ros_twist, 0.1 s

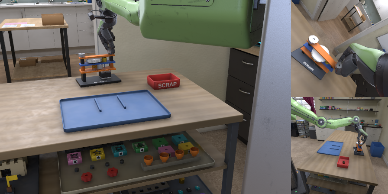R 648 -498 989, -21 -17 -96, 88 -46 -11, 10, tips 14 29 124, 15 65 125, 6 44 64, -10 42 57. Base. Camera -135 445 1245, 51 -78 -36, -84 -54 -1

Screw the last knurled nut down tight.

twist: {linear: {x: -0.004, y: -0.004, z: 0.000}, angular: {x: 0.60, y: -0.57, z: -1.67}}
gripper: {position: 0.000}
thumb: {thumb_x: 0.000, thumb_y: 0.000, thumb_z: 0.000}
index: {index_x: 0.000, index_y: 0.000, index_z: 0.000}
middle: {middle_x: 0.000, middle_y: 0.009, middle_z: -0.005}
ring: {ring_x: -0.005, ring_y: 0.012, ring_z: -0.010}
cmd_vel: {linear: {x: 0.000, y: 0.000}, angular: {z: 0.00}}
